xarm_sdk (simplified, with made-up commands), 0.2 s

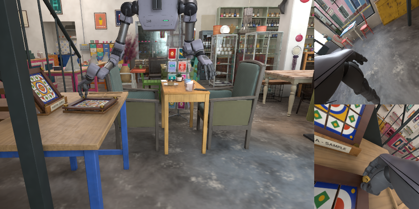R 271 -524 833, 0 0 -100, -34 -94 0, 18, tips 14 31 124, 22 62 125, 5 65 126, -12 43 56, -28 40 51. L 281 320 983, 0 0 -100, -86 -50 0, 96, tips 15 12 123, 26 -105 124, 5 -106 125, -16 -106 122, -40 -102 103. Base. Camera 1601 232 1162, -95 -15 -27, -16 99 -1
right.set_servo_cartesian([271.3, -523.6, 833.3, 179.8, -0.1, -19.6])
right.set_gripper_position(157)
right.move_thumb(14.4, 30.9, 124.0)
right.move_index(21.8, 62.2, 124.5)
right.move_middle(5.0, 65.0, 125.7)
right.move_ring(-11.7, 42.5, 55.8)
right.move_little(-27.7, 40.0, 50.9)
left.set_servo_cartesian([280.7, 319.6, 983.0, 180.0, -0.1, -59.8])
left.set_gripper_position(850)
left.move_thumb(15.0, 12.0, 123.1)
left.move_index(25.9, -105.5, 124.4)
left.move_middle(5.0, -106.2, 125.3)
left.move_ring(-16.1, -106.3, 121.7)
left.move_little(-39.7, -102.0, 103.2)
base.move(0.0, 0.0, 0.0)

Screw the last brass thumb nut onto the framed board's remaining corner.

right.set_servo_cartesian([269.5, -522.7, 833.3, 179.8, -0.1, -24.6])
right.set_gripper_position(26)
right.move_thumb(19.6, 59.0, 113.0)
right.move_index(20.9, 50.0, 120.0)
right.move_middle(5.0, 47.7, 118.4)
right.move_ring(-11.6, 42.2, 56.1)
right.move_little(-27.4, 39.7, 51.2)
left.set_servo_cartesian([279.9, 319.9, 982.9, 180.0, -0.1, -59.8])
left.move_index(25.9, -105.4, 124.4)
